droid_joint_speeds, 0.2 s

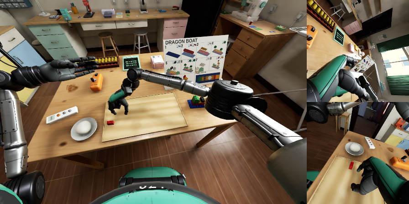R joints 76 6 -84 69 101 -61 -29, 424 158 59, -31 -2 -95, 3 100 -3, 25, tips 15 19 125, 15 75 125, 6 43 74, -10 40 66, -21 39 60. L joints 17 27 21 107 97 -76 60, 498 239 299, 0 -99 13, -93 5 37, 96, tips 15 12 123, 21 -106 124, 4 -106 125, -13 -107 122, -28 -104 102. Torso joints 229. Base. Head -2 44. Camera 142 -3 512, 61 -2 -79, -3 -100 0

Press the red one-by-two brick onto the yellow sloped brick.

[-0.04, -0.81, 0.10, -1.01, 0.14, -0.34, -0.60, 0.74, 0.000, 0.000, 0.000, 0.000, 0.000, 0.000, 0.000, 0.000, 0.000, 0.000, 0.000, 0.000, 0.000, 0.000, 0.000, 0.00, 0.00, 0.00, 0.01, 0.00, 0.00, 0.00, 0.00, 0.000, 0.000, 0.000, 0.000, 0.000, 0.000, 0.000, 0.000, 0.000, 0.000, 0.000, 0.000, 0.000, 0.000, 0.000, 0.000, 0.000, 0.000, 0.00, 0.00, 0.00]
